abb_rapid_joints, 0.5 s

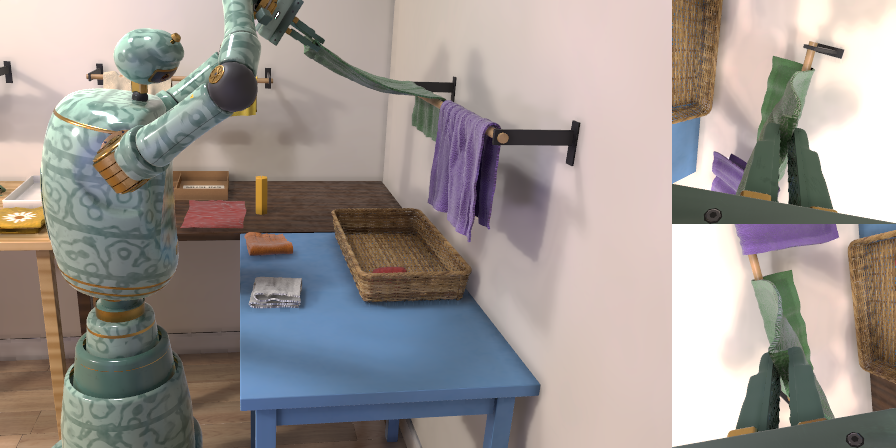R joints 135 27 -61 96 126 -141 26, 492 -138 627, 85 0 -53, -53 1 -85, 9. L joints 134 21 -61 93 124 -142 28, 495 98 625, 85 -1 -53, 53 -1 85, 8. Torso joints 297. Base. Camera 299 -1606 715, 16 93 -33, 99 -16 4
T_ROB_R: MoveAbsJ [134.7,27.3,-60.5,96.0,126.2,-141.5,25.5], vmax, fine, tool0;
T_ROB_R: g_MoveTo 8.8;
T_ROB_L: MoveAbsJ [134.4,21.1,-60.8,93.1,124.4,-142.1,27.8], vmax, fine, tool0;
T_ROB_L: g_MoveTo 8.5;
Set_torso [296.7];
Set_base [0.0,0.0,0.0];

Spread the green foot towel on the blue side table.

T_ROB_R: MoveAbsJ [134.6,27.3,-60.5,96.0,126.0,-141.4,25.5], vmax, fine, tool0;
T_ROB_R: g_MoveTo 6.0;
T_ROB_L: MoveAbsJ [134.2,21.1,-60.7,93.2,124.2,-142.1,27.7], vmax, fine, tool0;
T_ROB_L: g_MoveTo 6.3;
Set_base [-132.4,-0.1,0.2];
